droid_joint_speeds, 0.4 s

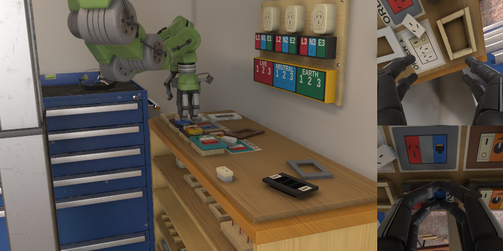R joints -50 11 40 48 139 121 -81, 392 185 62, 0 2 -100, 0 -100 -2, 0, tips 18 -6 147, 18 6 147, -18 5 145, -18 -7 145. L joints 26 3 18 96 106 164 57, 431 370 98, 0 0 -100, -92 40 0, 83, tips 18 49 147, 18 -50 147, -18 -50 147, -18 49 147. Torso joints 822. Base. Camera -22 -1155 391, 29 92 -25, 95 -30 -2

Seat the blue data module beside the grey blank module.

[0.00, -0.01, 0.12, 0.00, -0.09, 0.16, -0.09, 0.87, 0.000, -0.057, 0.007, 0.000, 0.060, 0.009, 0.000, 0.059, 0.009, 0.000, -0.057, 0.009, 0.00, -0.02, 0.02, 0.01, -0.01, 0.01, -0.01, 0.34, 0.000, 0.000, 0.000, 0.000, 0.000, 0.000, 0.000, 0.000, 0.000, 0.000, 0.000, 0.000, 0.000, 0.000, 0.000, 0.000]
